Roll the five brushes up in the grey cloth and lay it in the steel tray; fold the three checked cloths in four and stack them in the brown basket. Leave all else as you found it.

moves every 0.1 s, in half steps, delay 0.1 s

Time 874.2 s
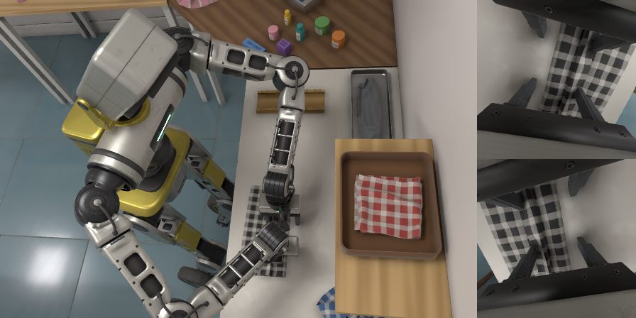C561 R480808330500599512600501490087e428738276 L482808352498599488400499509084e497729425

R492500502500500500507 L494502501500500500507
R494502501 L494500501
R496502500 L496500500
R497500499
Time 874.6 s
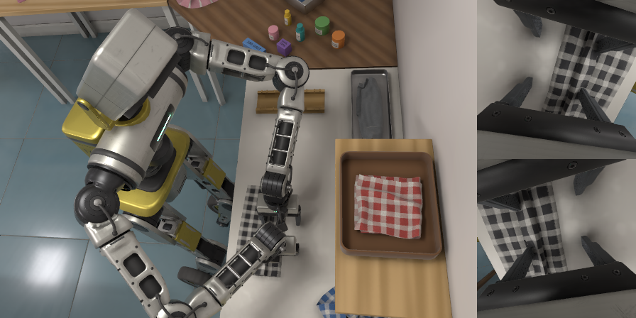C561 R478808330500599512600501490093e427738275 L481808352498599488400499509090e496729425

R497500499 L498500501
hold
hold
hold
R500496500 L500498500
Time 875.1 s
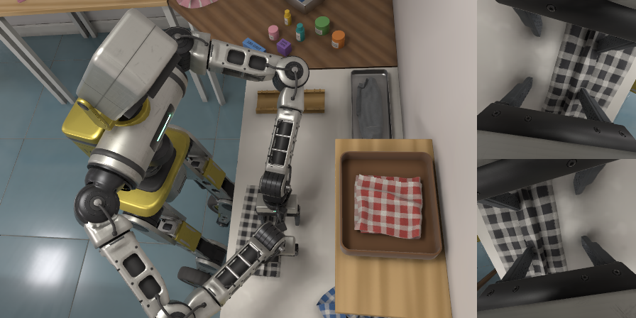C561 R478808330500599512600501490094e427738275 L480808352498599488400499509090e496729425

R500492500497500499497 L500492500500500500497
R500486500 L498486501502502499500
R498484501497500499485 L497484504503502501488
R493486499496500500500 L494486510503500501500
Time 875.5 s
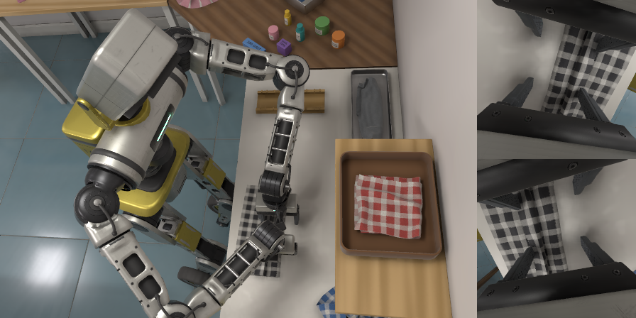C561 R478805330500599511600501490078e427737275 L480806352498599489401500510076e497728425

R487492498496500502483 L491492516504500500484
R483496498496500502500 L487496523504500500500
R480500497496500502484 L484500526505500502485
R478500498496500502500 L484500526505500502500
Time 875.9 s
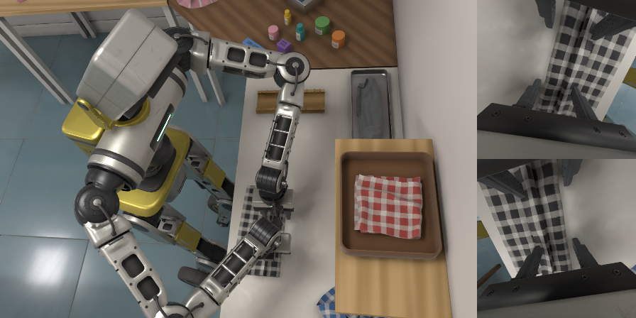C561 R475804330500600508600501490046e426736274 L478804356498600492401499510046e497727426

R480502497496500502497 L484502525504500500500
R486504499496500500500 L490504519
R493508499 L494508510503500501500
R497510499 L497512504
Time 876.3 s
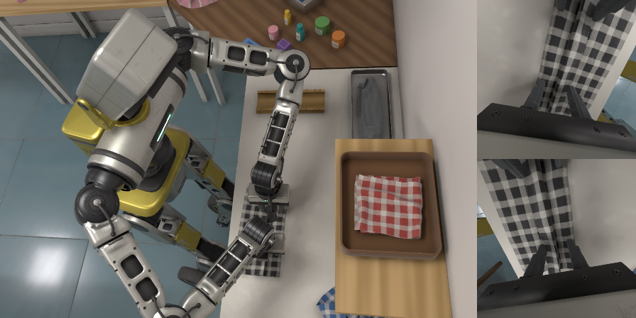C561 R471804329499600505599501490041e425736273 L475804361498600494400498510044e498727429

R500512500 L498514501500500500497
R500514500 L500514500
R498512501 L500512500
R500510500 L500508500
